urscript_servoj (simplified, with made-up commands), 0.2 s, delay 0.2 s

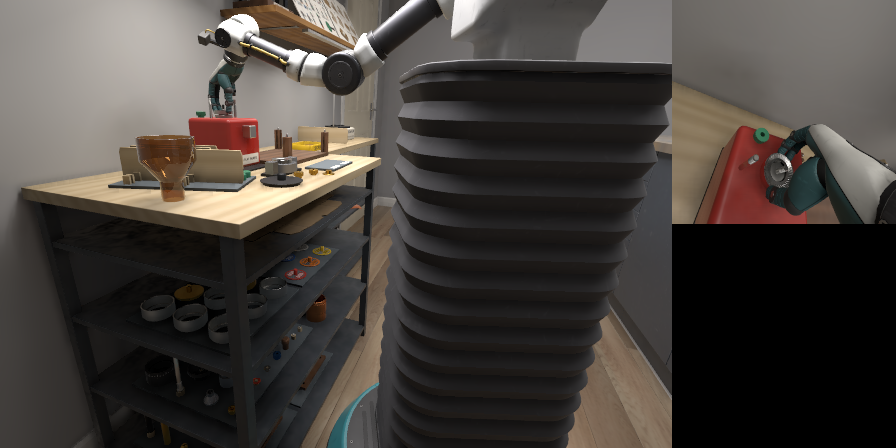R joints 46 17 65 -7 -80 30, 621 -445 1017, -1 -2 -100, 76 -65 0, 45, tips 17 16 125, 24 76 125, 7 76 125, -10 43 56, -22 41 51. Torso joints 417. Base. Camera 256 624 1025, 2 -95 -32, -100 -3 2
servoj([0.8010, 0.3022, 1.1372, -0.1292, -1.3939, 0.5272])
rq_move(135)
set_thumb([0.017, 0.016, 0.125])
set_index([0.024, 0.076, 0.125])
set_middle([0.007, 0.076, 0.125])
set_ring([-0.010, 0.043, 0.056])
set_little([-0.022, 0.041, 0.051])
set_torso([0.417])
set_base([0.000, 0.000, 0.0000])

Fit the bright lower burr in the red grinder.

servoj([0.7957, 0.3025, 1.1312, -0.1288, -1.3821, 0.5301])
rq_move(175)
set_thumb([0.020, 0.061, 0.108])
set_index([0.021, 0.052, 0.119])
set_middle([0.006, 0.054, 0.117])
set_ring([-0.011, 0.042, 0.056])
set_little([-0.021, 0.041, 0.052])
